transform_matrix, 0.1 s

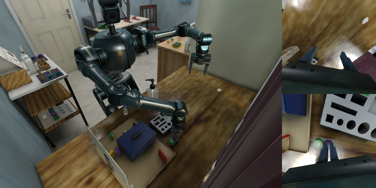R 582 -67 35, 1 -1 -100, -41 91 -1, 8. L 474 297 235, 1 0 -100, 88 47 1, 78. Base. Camera 799 -509 744, -56 52 -65, 71 71 -5
right matrix: -0.913 -0.407 0.006 0.582 -0.407 0.913 -0.013 -0.067 0.000 -0.014 -1.000 0.035; gripper: 0.008
left matrix: -0.475 0.880 0.007 0.474 0.880 0.475 -0.001 0.297 -0.004 0.005 -1.000 0.235; gripper: 0.078
base: 0.000 0.000 0.000

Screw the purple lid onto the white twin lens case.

right matrix: -0.986 -0.165 0.002 0.582 -0.165 0.986 -0.014 -0.067 0.000 -0.014 -1.000 0.021; gripper: 0.009
left matrix: -0.475 0.880 0.004 0.476 0.880 0.475 -0.001 0.297 -0.003 0.003 -1.000 0.233
